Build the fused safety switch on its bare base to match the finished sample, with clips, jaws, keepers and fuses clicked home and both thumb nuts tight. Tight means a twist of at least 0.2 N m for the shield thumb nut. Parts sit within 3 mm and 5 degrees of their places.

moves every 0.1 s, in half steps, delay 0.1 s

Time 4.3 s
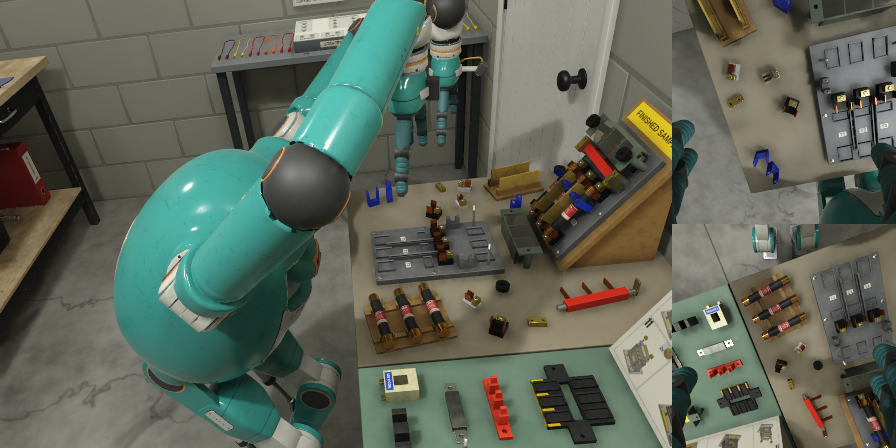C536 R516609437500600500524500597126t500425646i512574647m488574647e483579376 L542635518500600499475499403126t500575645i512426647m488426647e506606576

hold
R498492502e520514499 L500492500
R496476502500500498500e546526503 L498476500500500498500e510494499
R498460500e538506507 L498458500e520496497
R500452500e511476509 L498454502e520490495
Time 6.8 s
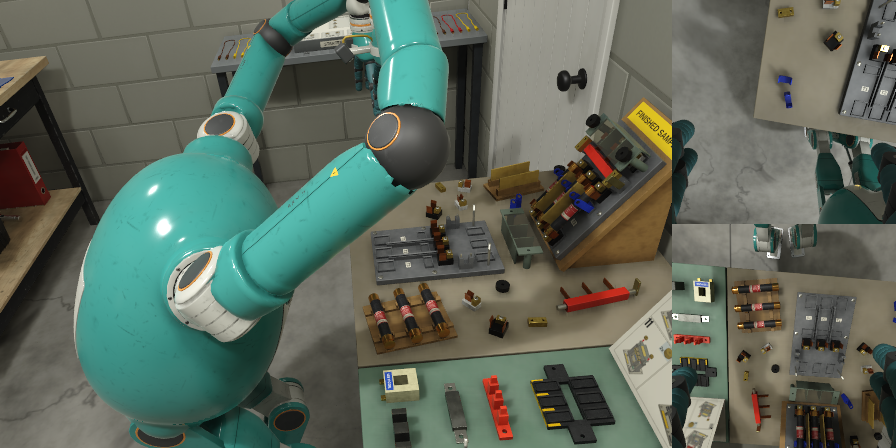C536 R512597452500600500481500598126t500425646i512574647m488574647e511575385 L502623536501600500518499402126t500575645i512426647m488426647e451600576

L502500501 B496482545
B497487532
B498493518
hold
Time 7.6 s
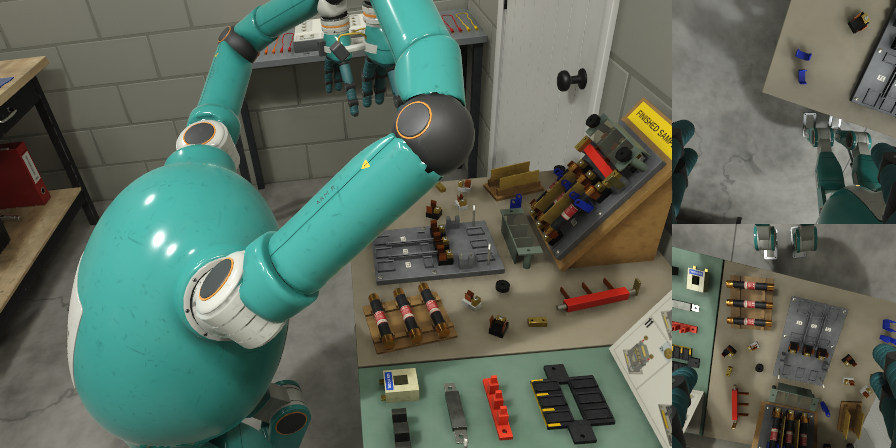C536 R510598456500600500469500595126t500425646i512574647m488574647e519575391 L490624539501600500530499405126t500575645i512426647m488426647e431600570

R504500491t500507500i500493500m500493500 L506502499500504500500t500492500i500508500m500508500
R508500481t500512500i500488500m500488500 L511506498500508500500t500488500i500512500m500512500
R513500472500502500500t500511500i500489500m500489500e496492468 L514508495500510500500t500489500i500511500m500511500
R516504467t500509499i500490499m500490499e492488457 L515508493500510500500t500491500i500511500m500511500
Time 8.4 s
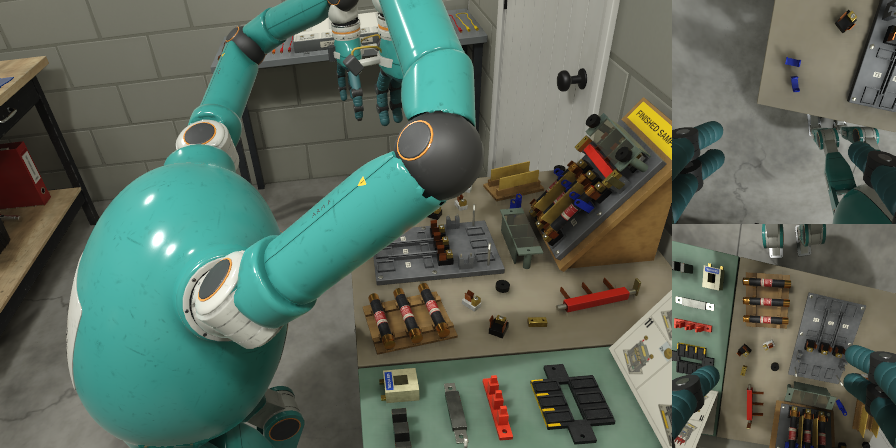C536 R515600443501600501471500596091t500443646i512552647m488552647e518575378 L496627537501600500516500401092t500557646i512448647m488448647e435601569

R524522436500502500500t500507500i500489500m500489500 L535528489500524500500t500493500i500511500m500511500
R523524435499504502500t500508500i500488500m500488500 L538530488500526500500t500492500i500511500m500511500
R521526436t500508500i500488500m500488500 L543532489500530500500t500491500i500512500m500512500
R520528435500502500500t500509500i500488500m500488500 L544534487500530500500t500491500i500512500m500512500
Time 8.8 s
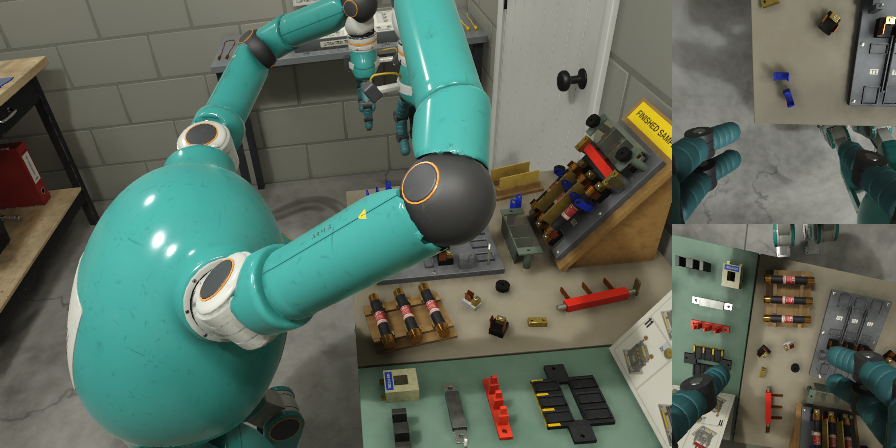C536 R520605430500600500473500596069t500452646i512538647m488538647e518578363 L504634535500600500497500400070t500549646i512461647m488461647e442603568

R518530434500502500500t500509500i500488500m500488500 L544536487500530500500t500491500i500512500m500512500
R518528434500504500500t500510500i500489500m500489500e484522437 L544536487500532500500t500491500i500513500m500513500
R515528435t500512500i500494500m500494500 L544536487498532499500t500489500i500507500m500507500
R513530435498502499500t500512500i500496500m500496500 L543538489498530499500t500488500i500506500m500506500
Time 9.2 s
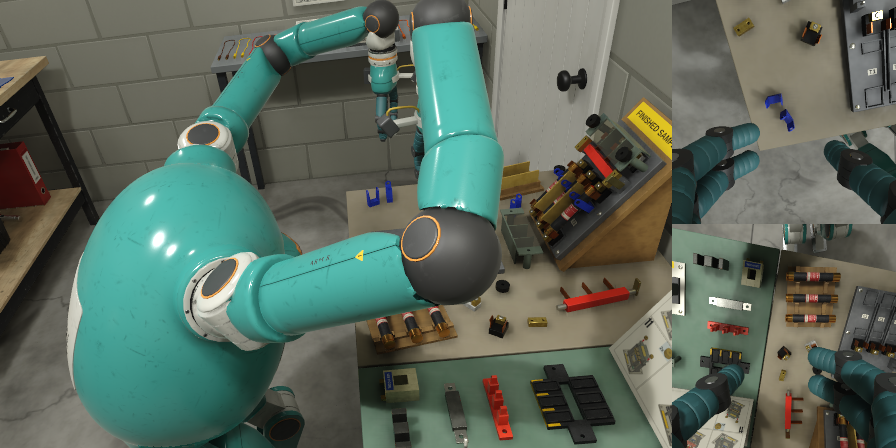C536 R525611415500600501475499597044t500463646i512525647m488525647e517584350 L513641532500600500473500404045t500538646i512476647m488476647e451607567

R511532437497502500500t500512500 L544540487501530498500t500487499i500504499m500504499
R511532437499504502500t500512497i500490497m500490497 L544538487501530498500t500496499i500502499m500502499
R510534435t500503500i500499500m500499500 L544536487500530500500t500487496i500512497m500512497
R510534435500502500500t500501500 L544538487500530500500t500496500i500501500m500501500
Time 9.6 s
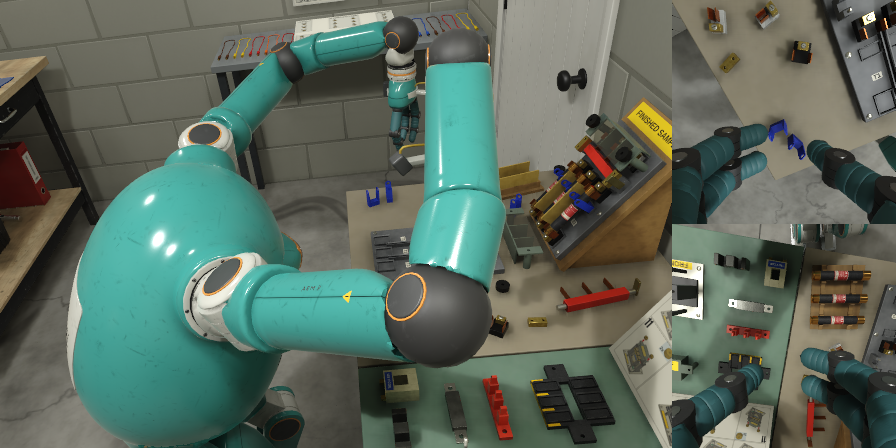C536 R527618402500600500477500597023t500477645i512518646m488518646e512590337 L523649530500600500452500412029t500526645i512480646m488480646e458611564

R508534434i500504501m500504501 L544538487500530500500t500497501
R505534435500502500500 L543538489500530500500t500495499i500503499m500503499
R504536436500504500500 L543538489501530498500t500499501i500498501m500498501
R505538439 L541540488501530498500
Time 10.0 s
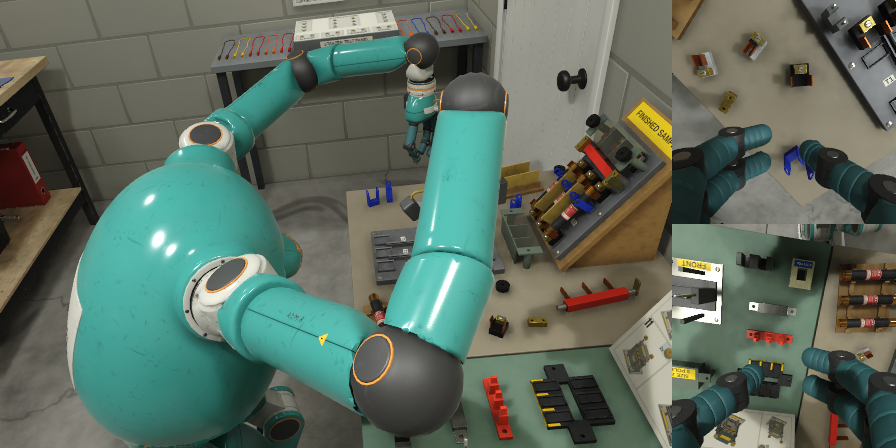C536 R529626388500600501478499598027t500477645i512521647m488521647e504597325 L532658527499600500434499425017t500519644i512484645m488484645e467616560

R502540440498502499500 L541540488500530500500t500502501
R502542440498502499500 L543538489498530499500e528512478
R499542443499502502500 L540538489498528499500
R499544447499502502500 L537536490501526498500
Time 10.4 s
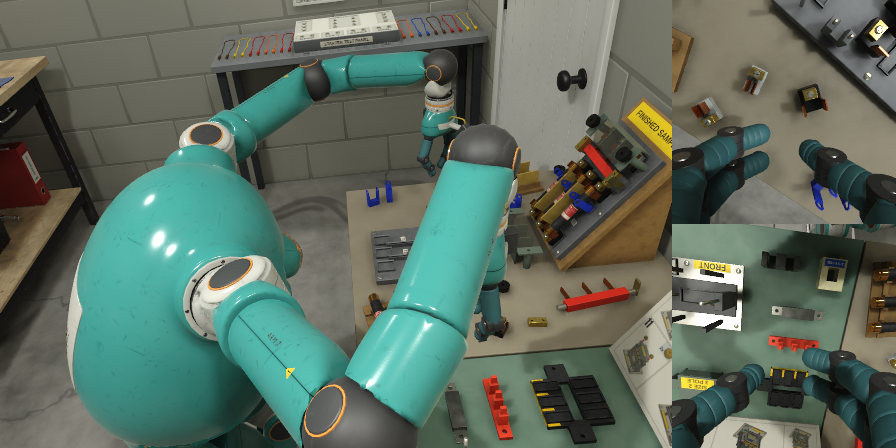C536 R530635374500600500480500598028t500477645i512522647m488522647e494602316 L541666525500600500419499442021t500520645i512482647m488482647e474620555

R498546452500502500500 L533534489501524498500
R499546457 L531532491500522500500
R499540467500502500500 L527530493500520500500
R499534477 L525528493500516500500
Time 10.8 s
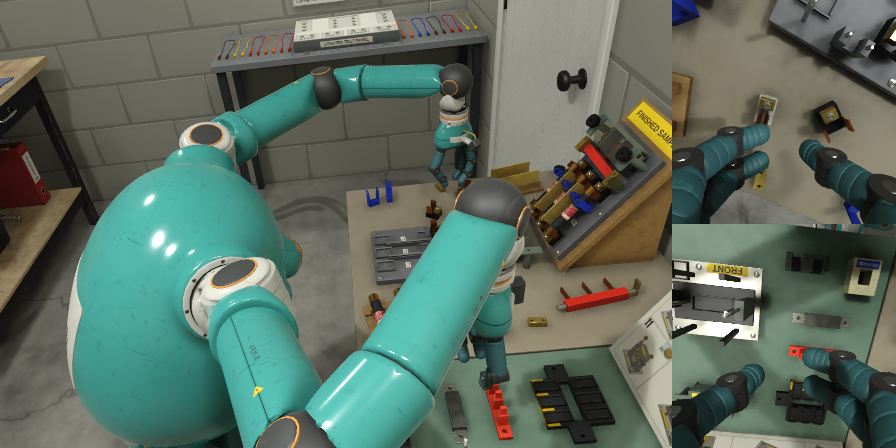C536 R530644365500600500481500598028t500477645i512522647m488522647e483604310 L549673523499600500410499457022t500520645i512481647m488481647e479623550

R499528484 L519524494500512500500
R499524492 L512520497501508498500
R498514496 L510516497501508498500
L508514499500506500500
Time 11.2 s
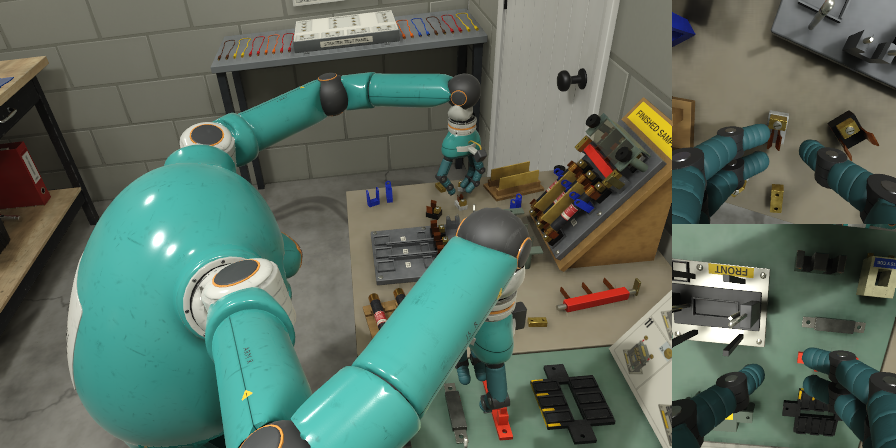C536 R529650362500600500482500598028t500477645i512522647m488522647e479605308 L552678522500600500406500465022t500520645i512481647m488481647e482626547

L506508499500504500500
R502500501
hold
L500500500
L500502500
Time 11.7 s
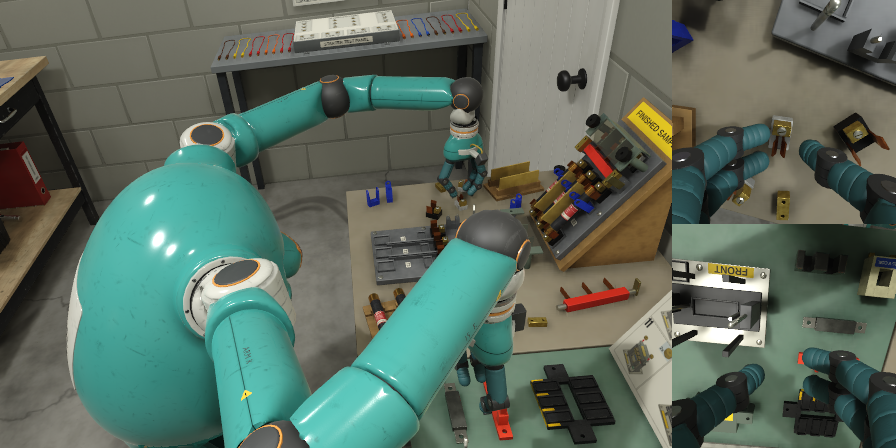C536 R529650362500600500482500598028t500477645i512522647m488522647e479605308 L553680521500600501405500468022t500520645i512481647m488481647e483627546

L503510502498498499500
L506522505
L505530504
L502532501
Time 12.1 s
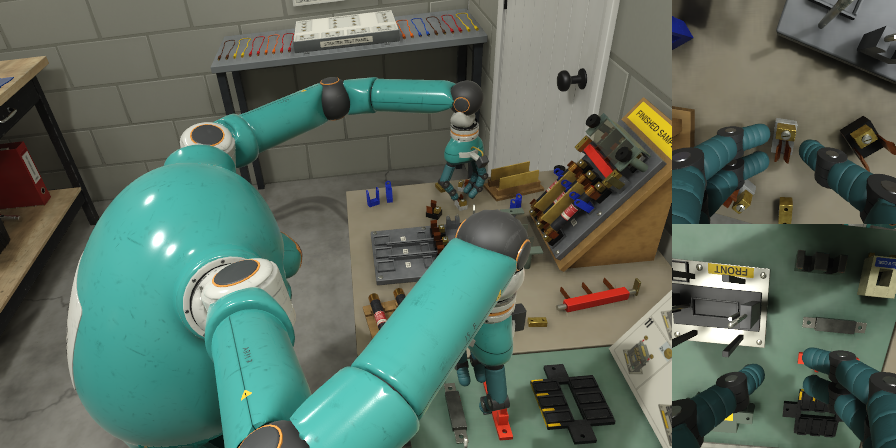C536 R529650362500600500482500598028t500477645i512522647m488522647e479605308 L554683522500600500406500467022t500520645i512481647m488481647e483628546

L500522500
L500514500
hold
hold
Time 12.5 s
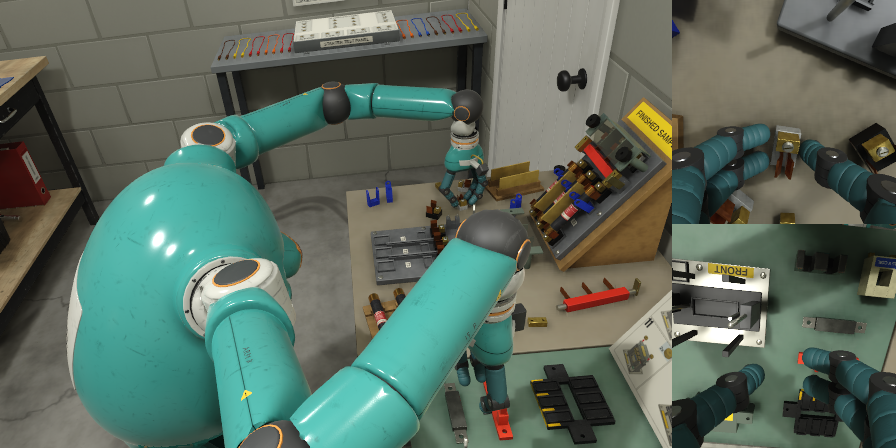C536 R529650362500600500482500598028t500477645i512522647m488522647e479605308 L554687522500600500406500467022t500520645i512481647m488481647e483631546

Lt500496500i500505500m500505500
Lt500495500
Lt500495500i500506500m500506500
Lt500499500i500506500m500501500
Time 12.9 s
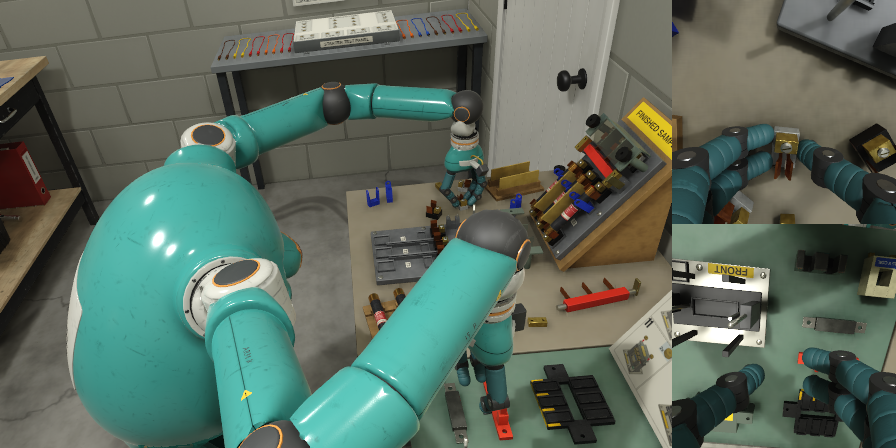C536 R529650362500600500482500598028t500477645i512522647m488522647e479605308 L554687522500600500406500467015t500517646i512485647m488484647e483631546

Lt500497499i500502499m500503499
Lt500494498i500503498m500505498
Lt500491496i500504497m500506497
Lt500492497
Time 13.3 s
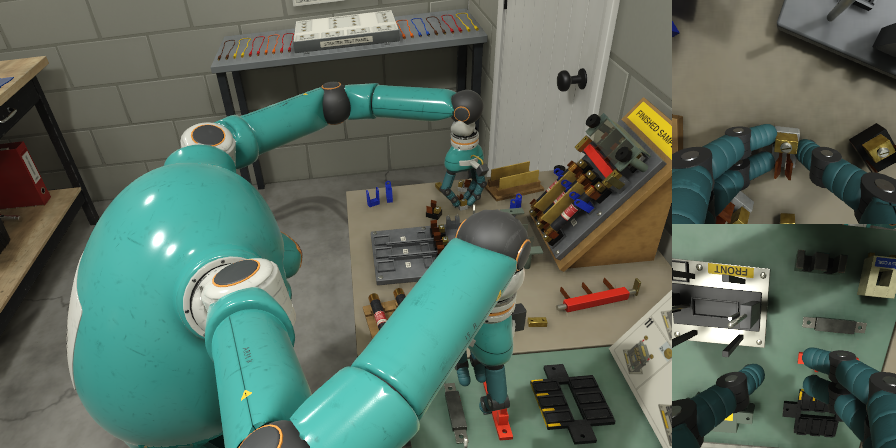C536 R529650362500600500482500598028t500477645i512522647m488522647e479605308 L554687522500600500406500467013t500516646i512486647m488486647e483631546

Lt500492497i500506498m500506498
Li500507498m500505499
Lm500504500
L500500500499498502500
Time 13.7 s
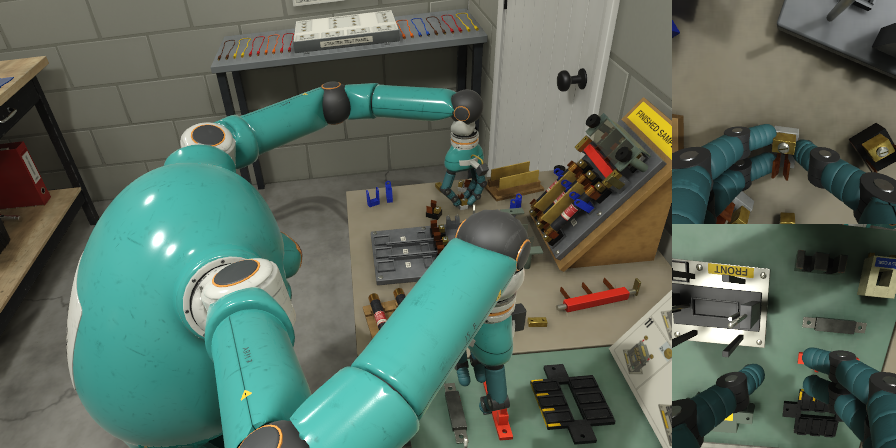C536 R529650362500600500482500598028t500477645i512522647m488522647e479605308 L554687522501600500406500467011t500515645i512486647m488488646e483631546

L499490494500492500500
L501478486500482500500
L503458472501466498500
L503444458501450498500e512468484
